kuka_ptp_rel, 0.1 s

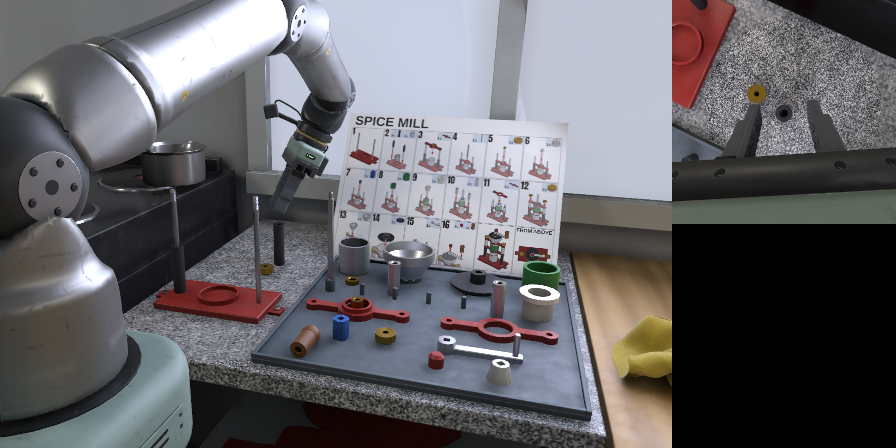R joints 11 65 18 52 7 78 57, 686 50 121, -23 40 -89, 87 50 0, 44. Torso joints 564. Camera -289 -352 414, 91 27 -30, 29 -96 1

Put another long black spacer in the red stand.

PTP_REL {A1 0.06, A2 0.38, A3 -0.08, A4 0.55, A5 0.00, A6 -0.88, A7 -0.31}
